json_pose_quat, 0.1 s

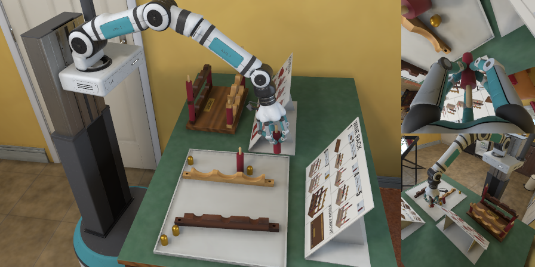R 819 7 164, 27 -8 -96, 95 21 25, 21, tips 0 -18 146, 18 -6 145, 11 15 146, -11 15 145, -17 -6 145. Base. Camera 1048 -1117 1043, -35 72 -60, 92 38 -7
{"arm": {"position": [0.819, 0.007, 0.164], "rotation": [0.129, 0.627, 0.766, 0.056], "gripper": 0.021, "thumb": [0.000, -0.018, 0.146], "index": [0.018, -0.006, 0.145], "middle": [0.011, 0.015, 0.146], "ring": [-0.011, 0.015, 0.145], "little": [-0.017, -0.006, 0.145]}, "base": [0.000, 0.000, 0.000]}

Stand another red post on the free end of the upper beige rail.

{"arm": {"position": [0.786, 0.033, 0.198], "rotation": [0.123, 0.625, 0.769, 0.054], "gripper": 0.019, "thumb": [0.000, 0.010, 0.125], "index": [-0.019, 0.006, 0.113], "middle": [-0.013, -0.017, 0.113], "ring": [0.012, -0.017, 0.113], "little": [0.020, 0.006, 0.113]}}
